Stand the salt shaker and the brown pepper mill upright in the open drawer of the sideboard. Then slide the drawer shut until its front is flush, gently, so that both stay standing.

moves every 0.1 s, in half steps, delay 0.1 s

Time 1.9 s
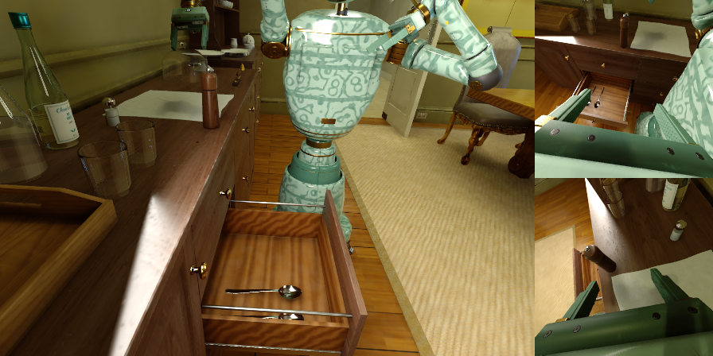C530 R439523490504578438400507502091e501463495 L584517486423562487496515599110e678533488

R566498416506466509500
R561498419507466507497
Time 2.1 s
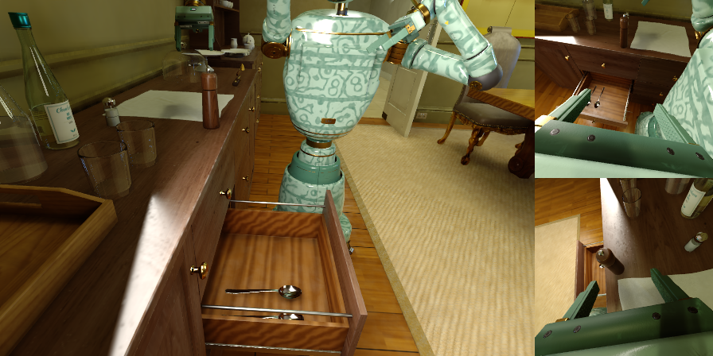C530 R447523481509580441401503490091e510465493 L584517486423562487496515599110e678533488

R549496433506472506500
R539498451503480506500
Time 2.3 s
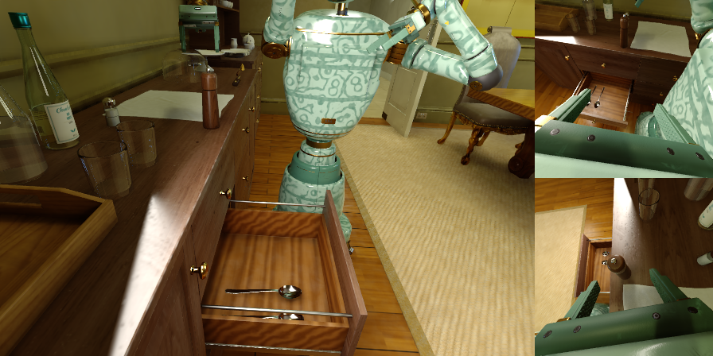C530 R452523473513582444402501479088e516468491 L584517485423562487496515599110e678533488

R523498472500488503500
R509498489
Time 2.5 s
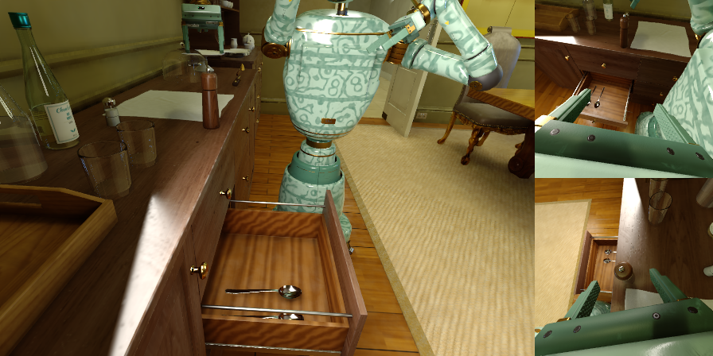C530 R455523470514582445403500474088e519469491 L584517486423562487496515599110e678533488

hold
hold
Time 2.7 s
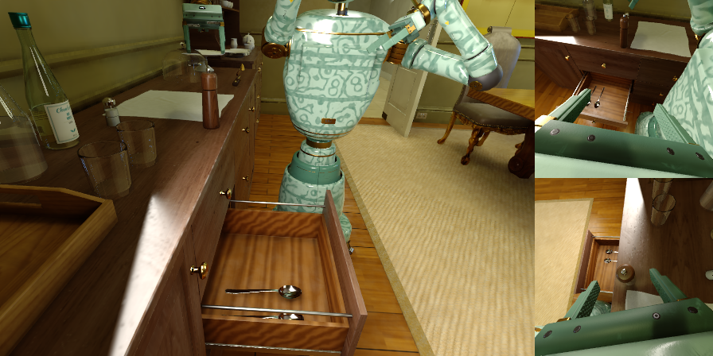C530 R455523470515582445403500474088e518469491 L584517486423562487496515599110e678533488

hold
hold
hold
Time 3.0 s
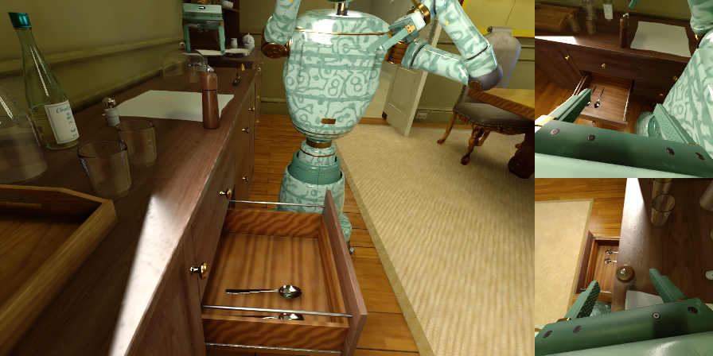C530 R455523470515582445403500474088e518469491 L584517486423562487496515599110e678533488

R500498503
hold
hold
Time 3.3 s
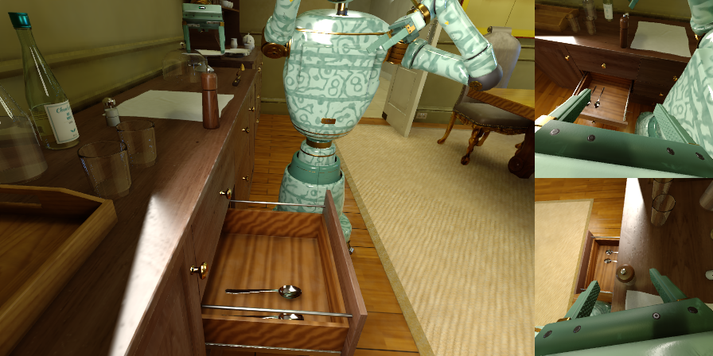C530 R455522470515582445403500474088e518468491 L584517486423562487496515599110e678533488

R500502500
R502520493
R504544487
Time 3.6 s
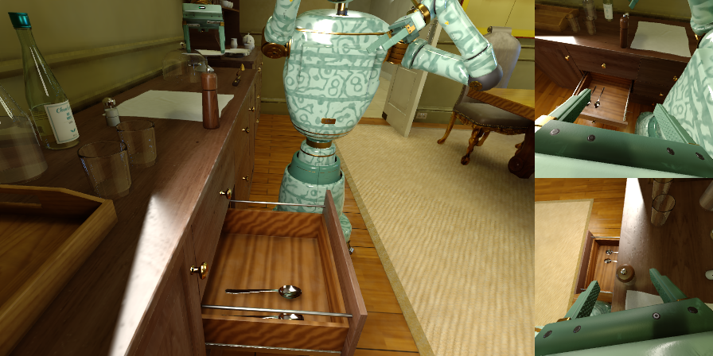C530 R455523470515582445403500474088e518469490 L584517486423562487496515599110e678533488

R507566479e503534475
R509576475e502534476
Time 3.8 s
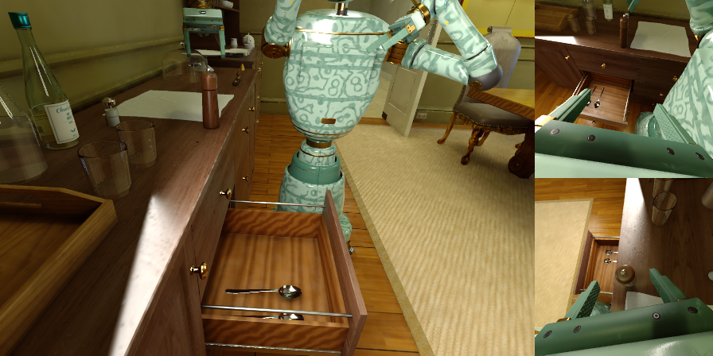C530 R456529468515582445403500474088e519473488 L584517486423562487496515599110e678533488

R510572476
R509560480
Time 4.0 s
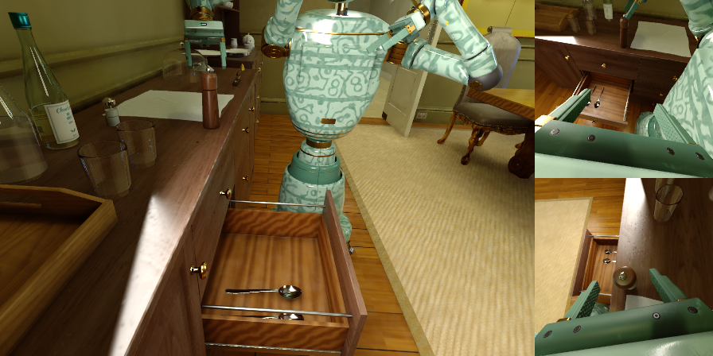C530 R457539464515582445403500474088e519477485 L584517486423562487496515599110e678533488

R506548483
R503536486
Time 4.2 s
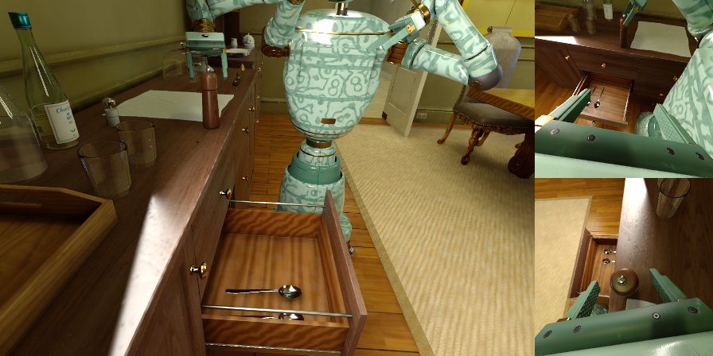C530 R458543463515582445403500474088e519481483 L584517486423562487496515599110e678533488

R502520493
hold
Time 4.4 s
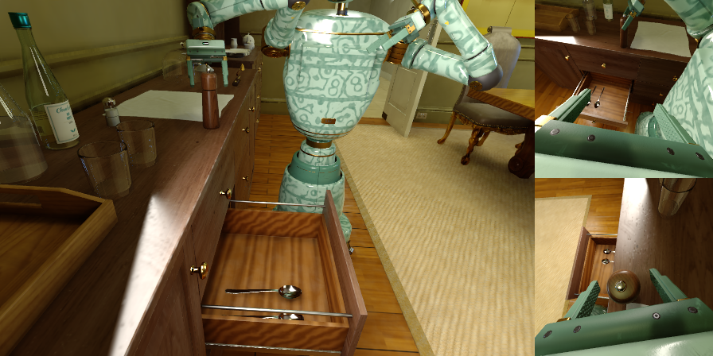C530 R458547461515582445403500474088e519483482 L584517486423562487496515599110e678533488

hold
R500498500500500500460
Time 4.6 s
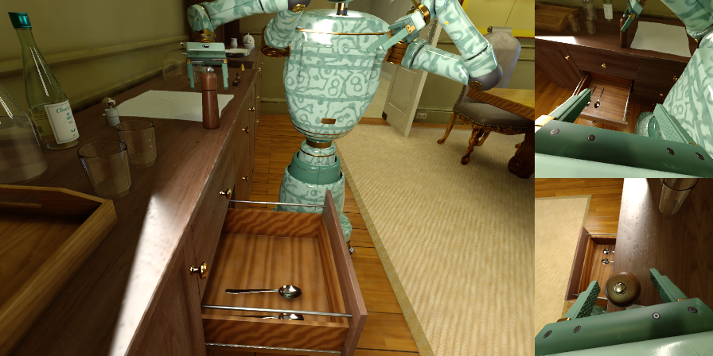C530 R458547461515582445403500474088e519483482 L584517486423562487496515599110e678533488

R500498500500500500460
R500498500500500500460
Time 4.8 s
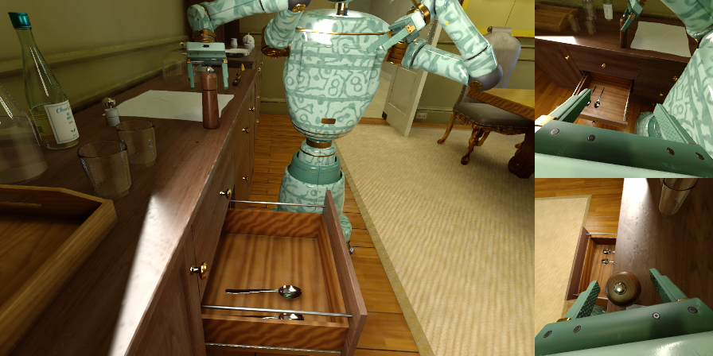C530 R458547461515582445403500474061e519483482 L584517486423562487496515599110e678533488

R500498503500500500460
R500498503500500500490
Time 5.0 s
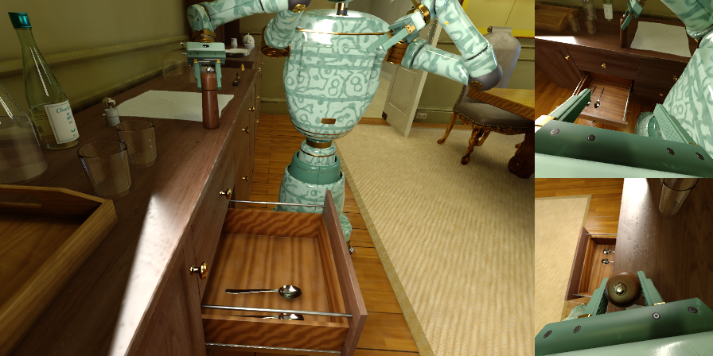C530 R458547461515582445403500474047e519483482 L584517486423562487496515599110e678533488

R500498503500500500490
R500498500500500500490
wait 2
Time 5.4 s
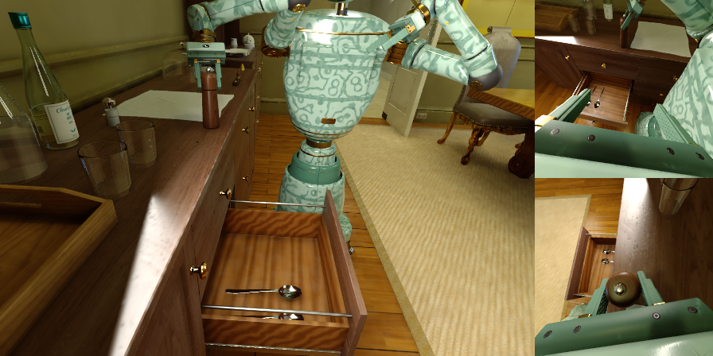C530 R458547461515582445403500474047e519483482 L584517486423562487496515599110e678533488

hold
hold
R500476497499500501500
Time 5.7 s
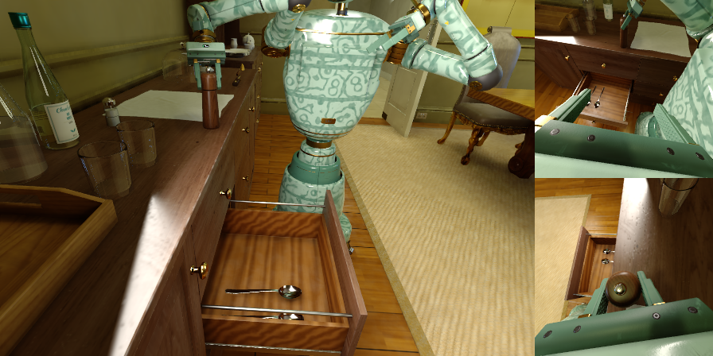C530 R458547461515582445403500474047e519483482 L584517486423562487496515599110e678533488

R499452487499502501500
R491440459499506501500
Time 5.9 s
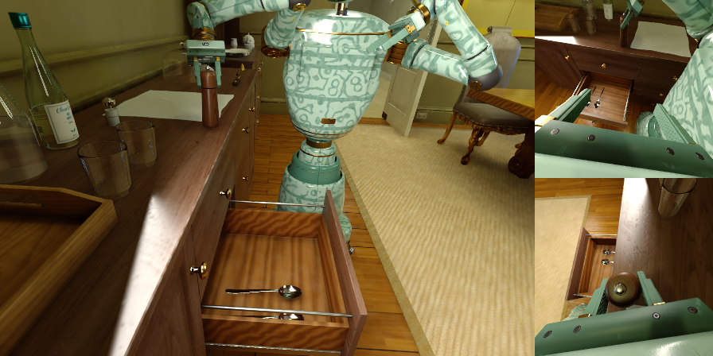C530 R458542460514582445403500474047e521481483 L584517486423562487496515599110e678533488

R481444429499510501500
R473450406499512501500
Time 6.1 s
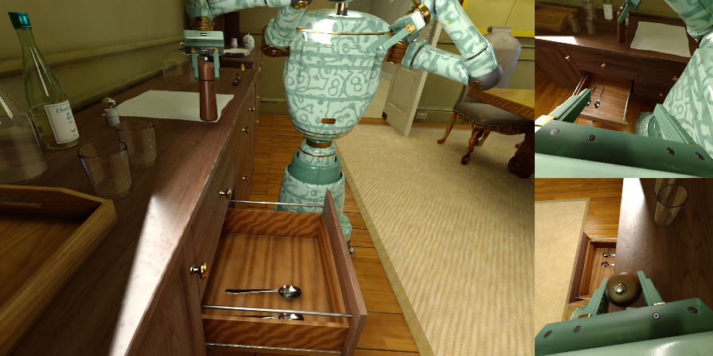C530 R456535450512582444402500478047e521482482 L584517486423562487496515599110e678533488

R473456398499514501500
R480460394497516500500
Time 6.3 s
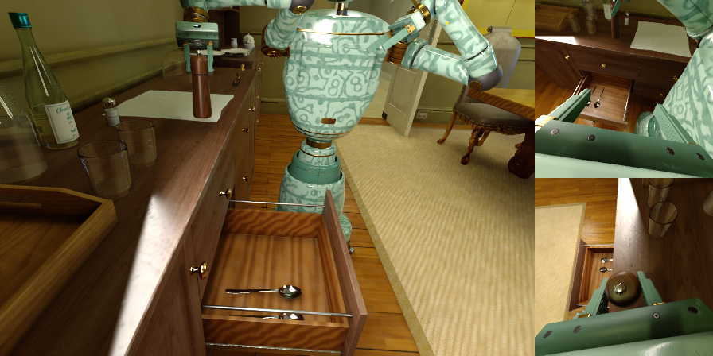C530 R454532442510582444402500482047e520486480 L584517485423562487496515599110e678533488

R489464391497516500500
R509476391497516503500
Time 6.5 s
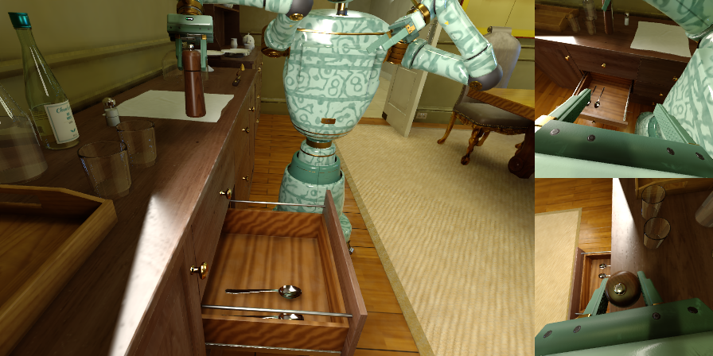C530 R453528431507582443401500487047e519490478 L584517486423562487496515599110e678533488

R528488394497518503500
R551502403496518501500e530548491
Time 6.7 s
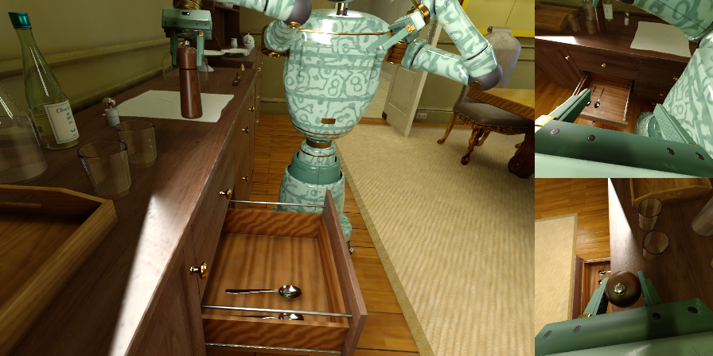C530 R456527420503582443400499493047e520496477 L584517486423562487496515599110e678533488

R566514416497516500500e542544498
R575524427497514500500e547552499
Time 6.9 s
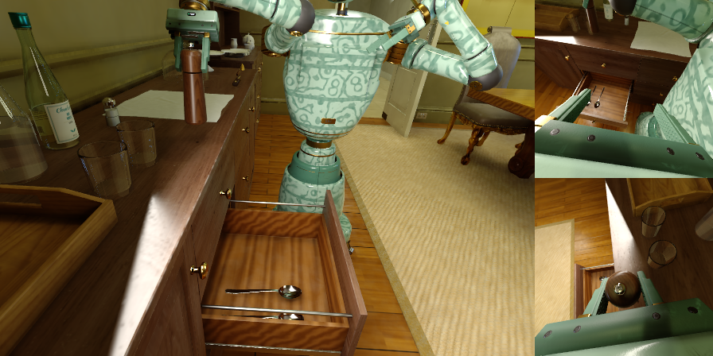C530 R462529411500582442400500499047e524500476 L584517485423562487496515599110e678533488

R580528436496514501500e538598493
R584534443496514501500e526632495
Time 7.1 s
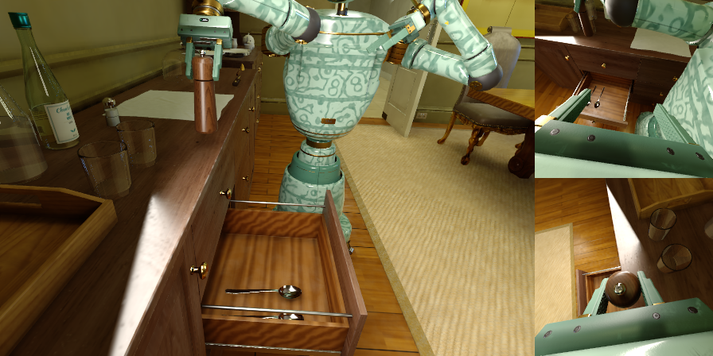C530 R470532404497581442400499504047e528509476 L584517486423562487496515599110e678533488

R593544446497512500500e516632502
R594548450497512500500e510610510
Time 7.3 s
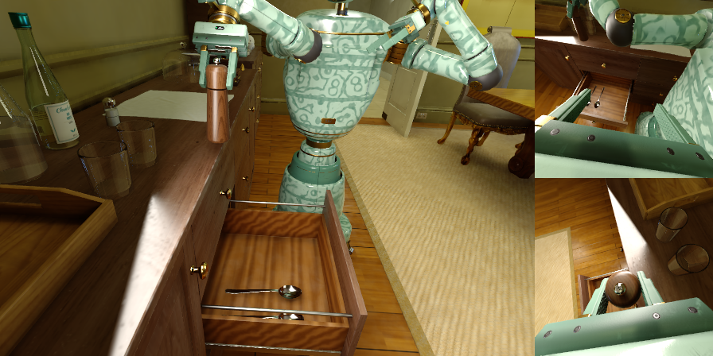C530 R480536398494581442400499509047e530523476 L584517485423562487496515599110e678533488

R593550457497512500500e508590514
R592556466497510500500e510578519
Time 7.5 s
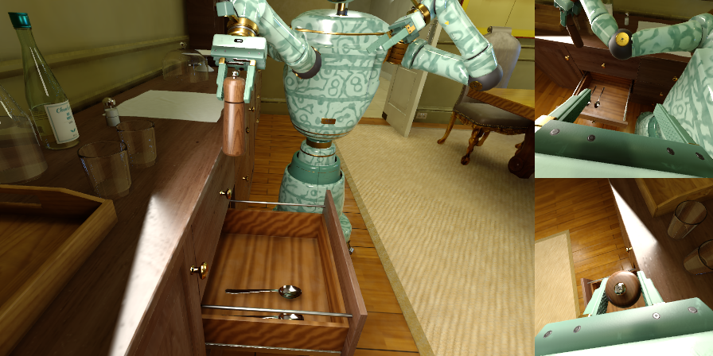C530 R489542394491581442401499514047e531532477 L584517485423562487496515599110e678533488

R592562469497510500500e510568519
R591562473499512499500e508558520
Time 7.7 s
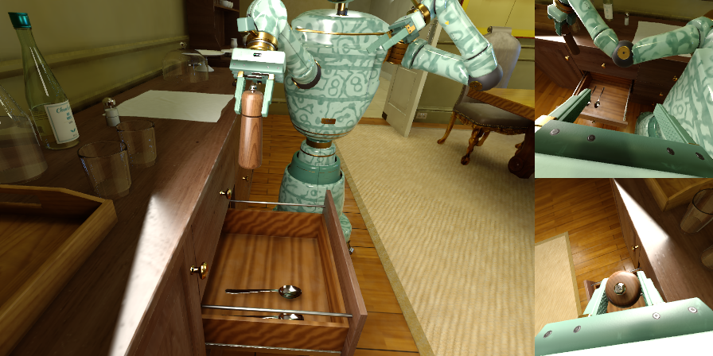C530 R499548390489581442402499518047e532539479 L584517486423562487496515599110e678533488

R591564479499512499500e508550520
R589566480497510500500e508542520
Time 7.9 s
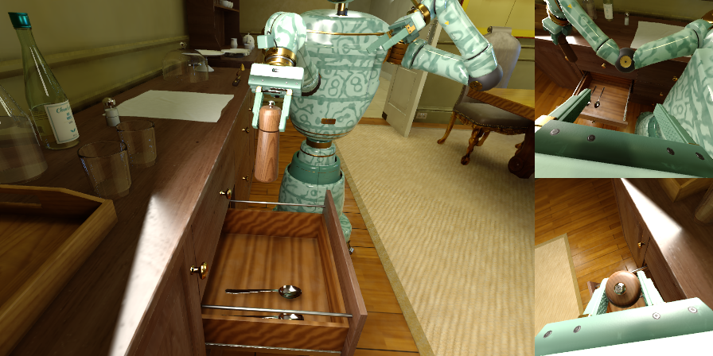C530 R508556388486581443403500523047e533545481 L584517485423562487496515599110e678533488

R588564481497510500500e507532516
R589566483497510500500e500526511
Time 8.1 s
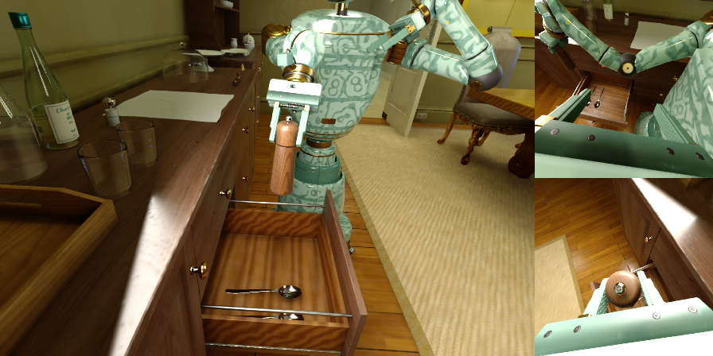C530 R520564386483581444404499527047e533548483 L584517486423562487496515599110e678533488

R589568483499510499500e494516506
R582572487499512499500e490510501
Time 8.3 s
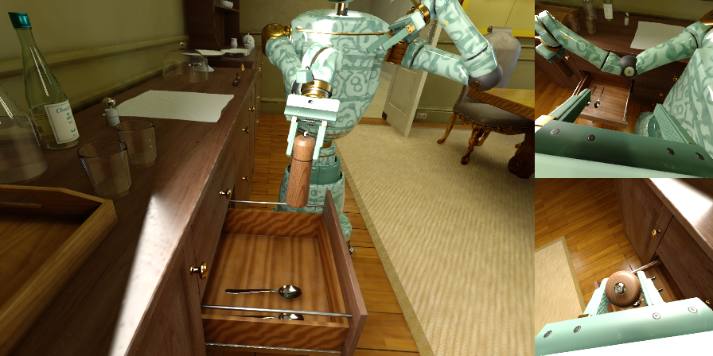C530 R527570384482581444405499530047e533550484 L584517485423562487496515599110e678533488

R575578494497512500500e492506497
R566586502497512500500e494504500
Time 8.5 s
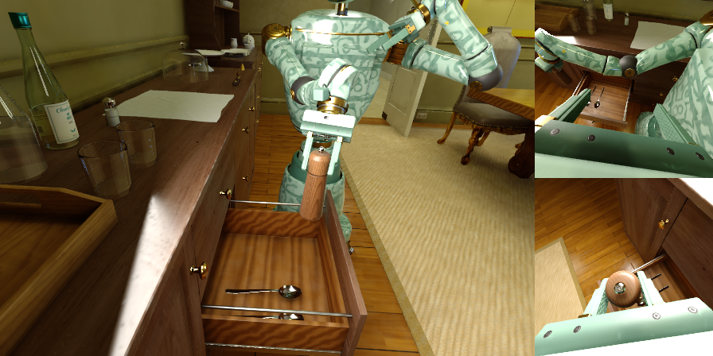C530 R535579384479581445406499535047e532550483 L584517485423562487496515599110e678533488

R555594511499514499500e496504501
R536600523499514499500e496518507
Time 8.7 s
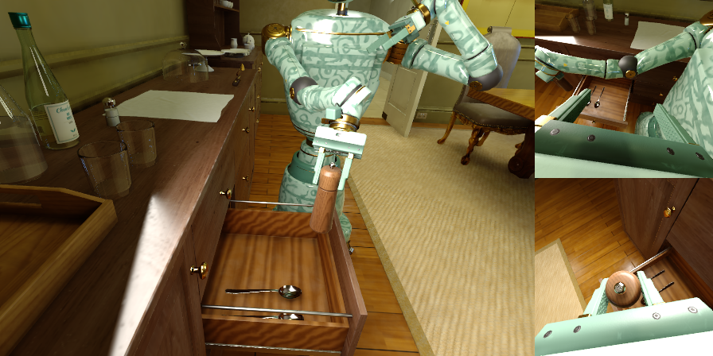C530 R541592385475580446409499542047e532550484 L584517486423562487496515599110e678533488

R517602534499514499500e498536518
R497598545499514499500e497556531
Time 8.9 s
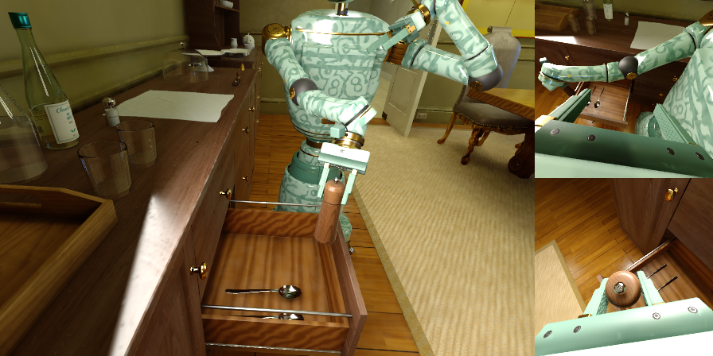C530 R542602389472580447411500546047e532554485 L584517485423562487496515599110e678533488

R479594553500514500500e485570539
R465588559500512500500e471580545
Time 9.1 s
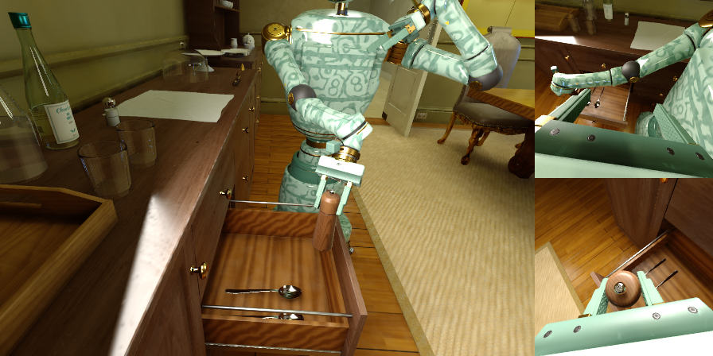C530 R541610394470580448413500550047e530561489 L584517486423562487496515599110e678533488

R455584560500512500500e465580553
R447580563500510500500e465576559
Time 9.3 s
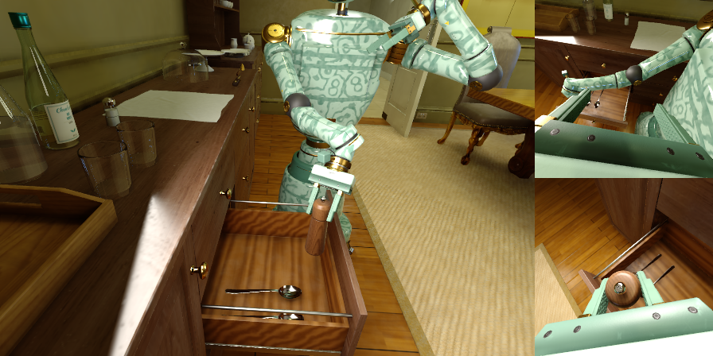C530 R535621401468580450416500554047e527570495 L584517485423562487496515599110e678533488

R443574564499510501500e465568562
R437572567499510501500
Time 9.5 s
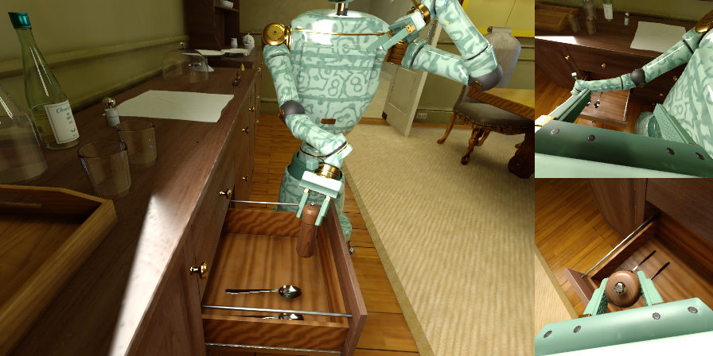C530 R530627406466580450417500556047e523577501 L584517485423562487496515599110e678533488

R438570566500510500500
R437572564500510500500
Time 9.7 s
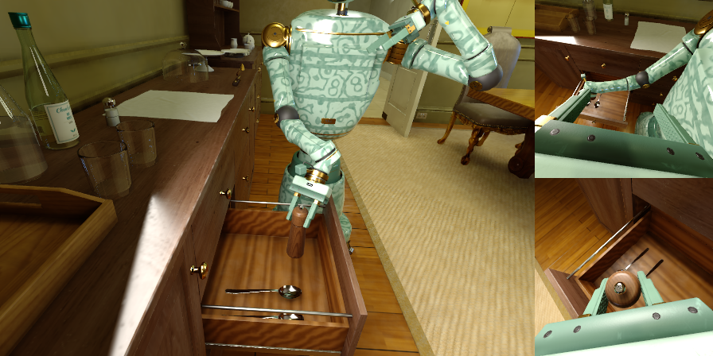C530 R522636415464580452420501560047e519583508 L584517486423562487496515599110e678533488

R438572566501510501500
R438572566501510501500
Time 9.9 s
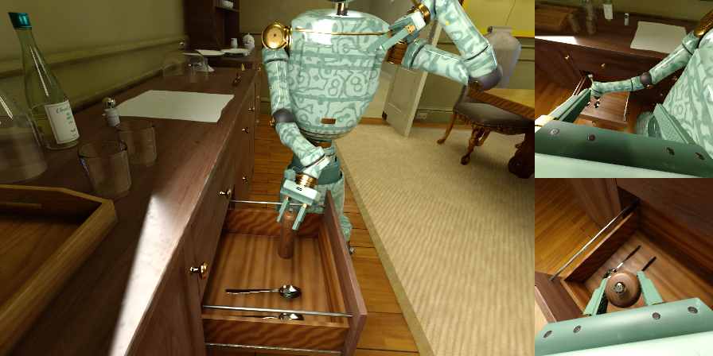C530 R515644422462580453422500563047e516587514 L584517486423562487496515599110e678533488

R438572566499510501500
R438572566499510501500
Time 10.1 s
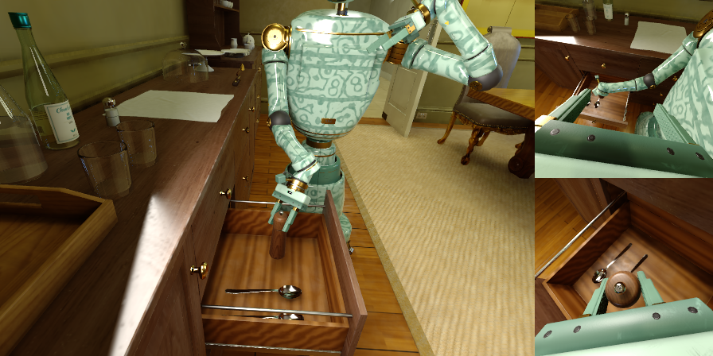C530 R510650427461579454424500565047e513590520 L584517486423562487496515599110e678533488

R438570563500510500500
R441570563500510500500
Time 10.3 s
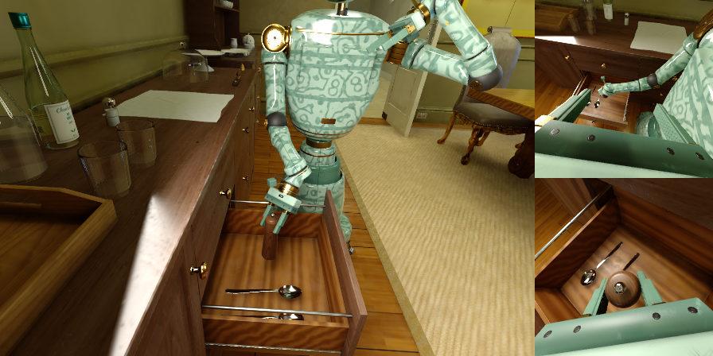C530 R502660435459579456427500568047e511592525 L584517486423562487496515599110e678533488

R444566560500508500500
R455550549501506501500
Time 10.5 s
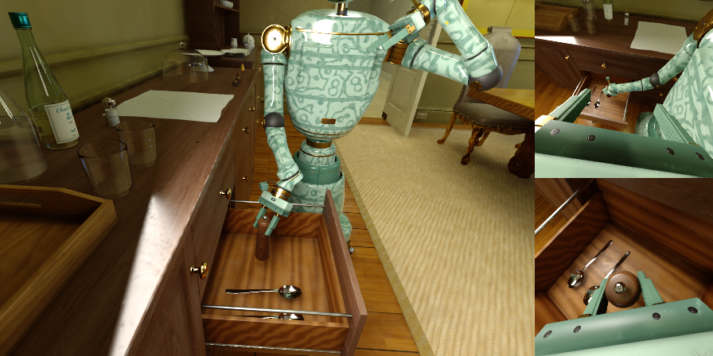C530 R498665439457579456429500570047e508594529 L584517486423562487496515599110e678533488

R468536536501504501500
R484518518
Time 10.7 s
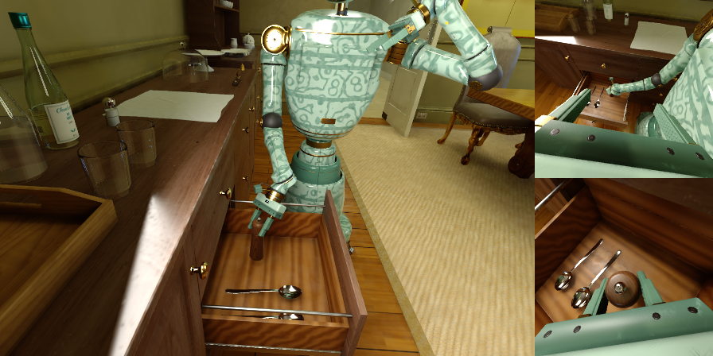C530 R494670444456579457430500571047e507594531 L584517486423562487496515599110e678533488

R493506507500502500500
hold
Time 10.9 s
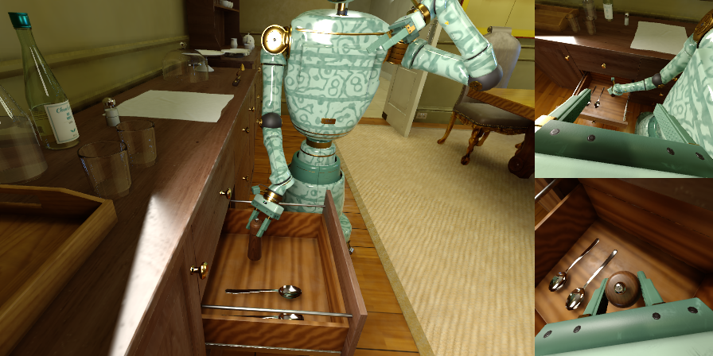C530 R494670444456579457430500572047e507594532 L584517486423562487496515599110e678533488

hold
R501498501
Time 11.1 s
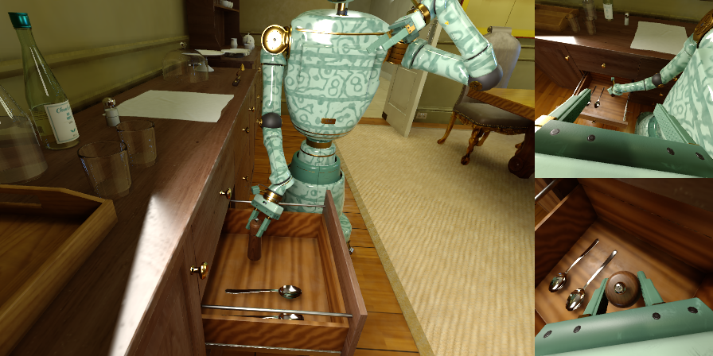C530 R494670444456579458430500572047e507594532 L584517486423562487496515599110e678533488

hold
R501506501
R504522501
R504534501499500499500
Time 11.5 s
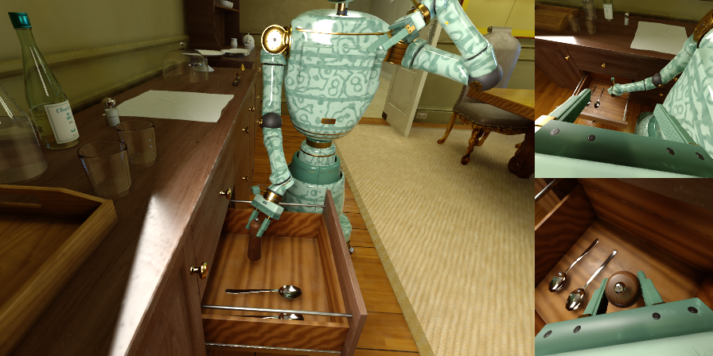C530 R494671444456579458430500572047e508594530 L584517486423562487496515599110e678533488

R504534501
R503526500
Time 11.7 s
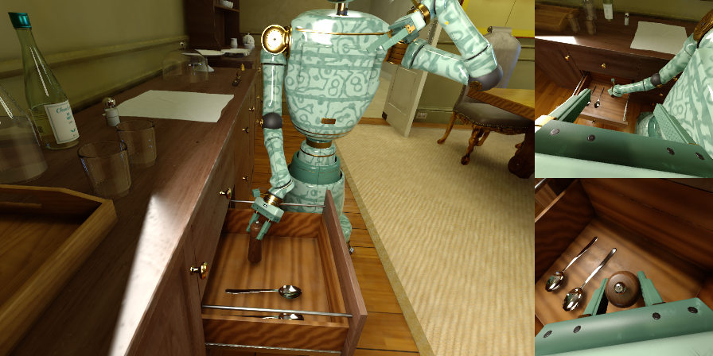C530 R494676444456579457430500572047e508593528 L584517486423562487496515599110e678533488

R501522501501500499500
R501516501
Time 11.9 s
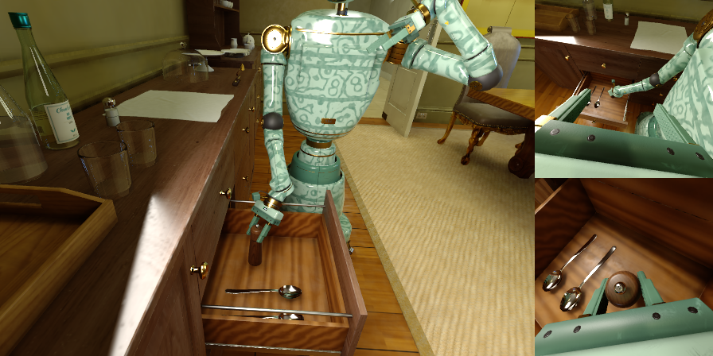C530 R494678444456579457430500572047e509593526 L584517486423562487496515599110e678533488

hold
hold
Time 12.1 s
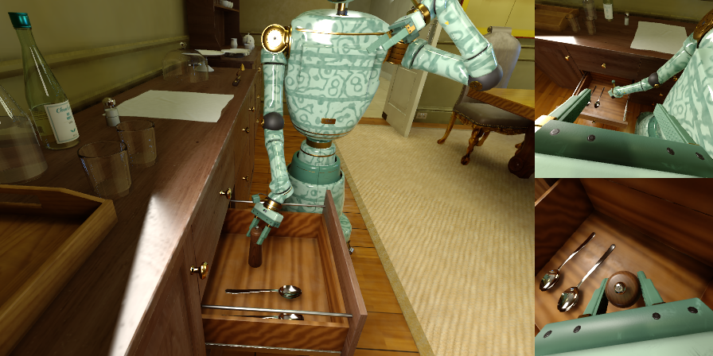C530 R494680445457580458431500572047e509592525 L584517486423562487496515599110e678533488

hold
hold
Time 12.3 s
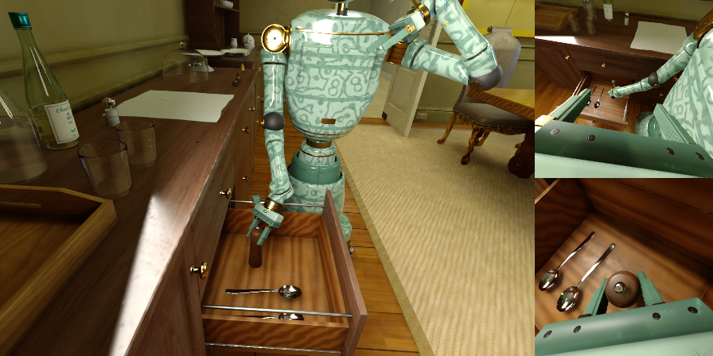C530 R494680445457580458430500572047e509592525 L584517486423562487496515599110e678533488

hold
hold
R499500499
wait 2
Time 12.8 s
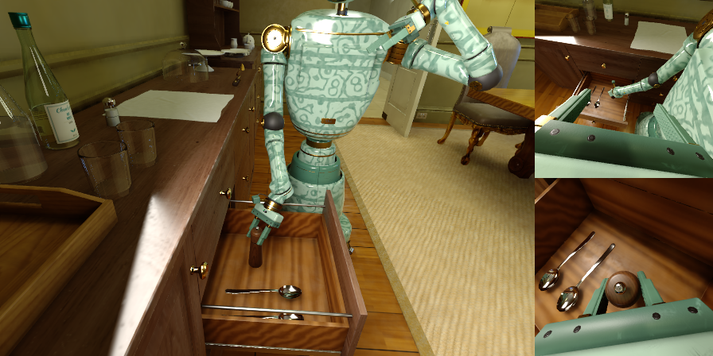C530 R494680444457580458430500572047e509592524 L584517486423562487496515599110e678533488

hold
R500504500
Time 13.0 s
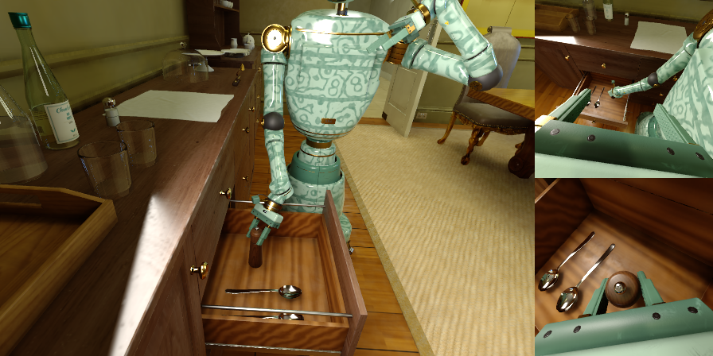C530 R494680444457580458430500572047e509592525 L584517486423562487496515599110e678533488

R500508500
hold
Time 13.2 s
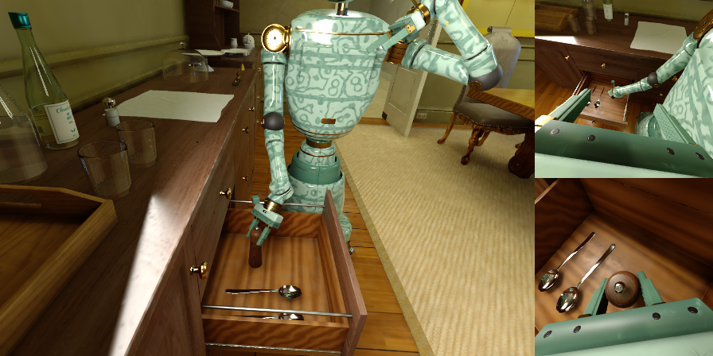C530 R494680444456579458430500572047e509592524 L584517486423562487496515599110e678533488

hold
hold
